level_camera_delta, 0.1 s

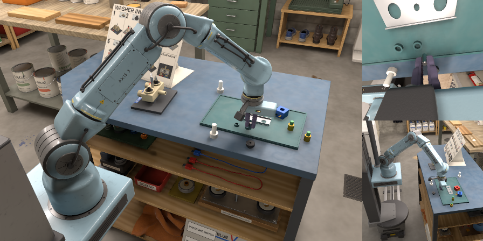R 208 630 829, 0 100 -1, 93 0 -36, 8. Base. Camera 675, -2 59 81, 100 3 0

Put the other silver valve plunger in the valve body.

R469479517500500500492
